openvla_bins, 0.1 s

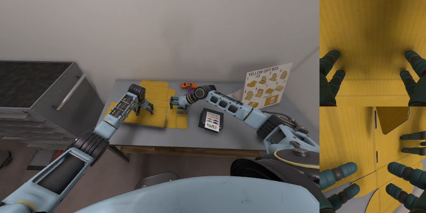R 91 15 698, -57 40 72, -80 -48 -37, 39, tips 19 -28 112, 19 27 112, -19 27 112, -19 -28 112. L -109 23 739, 3 45 89, -99 -13 10, 100, tips 19 58 131, 19 -59 130, -19 -55 131, -19 56 131. Base. Head -12 53. Camera 623, 0 -60 -80

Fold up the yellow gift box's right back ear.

131 122 141 127 125 124 89 128 128 128 128 128 128 128 128 128 128 128 128 128 128 128 128 128 128 229 128 128 128 128 129 128 128 128 128 128 128 128 128 128 128 128 128
